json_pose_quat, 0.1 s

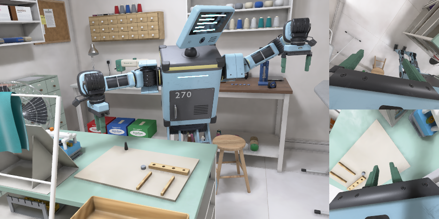R 499 -465 1060, 0 0 -100, -82 -58 0, 31. L 315 485 1226, 0 0 -100, 0 -100 0, 110. Base. Camera 1521 -241 1460, -95 5 -31, 7 100 -5
{"right": {"position": [0.499, -0.465, 1.060], "rotation": [0.002, 0.888, -0.461, 0.000], "gripper": 0.031}, "left": {"position": [0.315, 0.485, 1.226], "rotation": [0.000, -1.000, -0.001, -0.001], "gripper": 0.110}, "base": [0.000, 0.000, 0.000]}

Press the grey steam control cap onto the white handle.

{"right": {"position": [0.522, -0.407, 1.058], "rotation": [0.001, 0.888, -0.461, 0.000]}}
